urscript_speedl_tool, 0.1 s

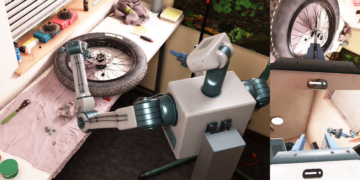R 285 1169 1516, -73 -62 -29, -59 37 71, 60. L -204 1222 1522, 13 75 65, 13 -66 74, 8. Camera 1435, 4 69 72, 100 -5 0

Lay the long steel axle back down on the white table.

speedl(in_tool([0.000, 0.000, 0.000, 0.00, 0.00, 0.00]), a=5) # right
rq_move(115) # right
speedl(in_tool([0.184, -0.188, 0.009, 0.52, 0.57, 0.28]), a=5) # left
rq_move(255) # left
